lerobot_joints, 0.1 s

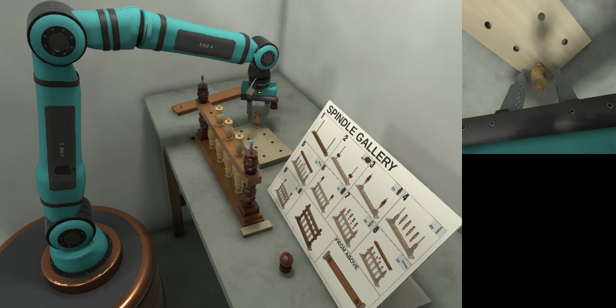R joints -13 7 102 0 71 -58, 697 147 61, 0 0 -100, -95 33 0, 41. Camera 413 -864 718, 15 78 -61, 98 -19 0
{"j1.pos": -13.1, "j2.pos": 7.0, "j3.pos": 102.1, "j4.pos": -0.1, "j5.pos": 70.9, "j6.pos": -57.8, "grip.pos": 38}

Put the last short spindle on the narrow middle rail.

{"j1.pos": -13.0, "j2.pos": 7.1, "j3.pos": 102.6, "j4.pos": 0.0, "j5.pos": 70.2, "j6.pos": -57.9, "grip.pos": 38}
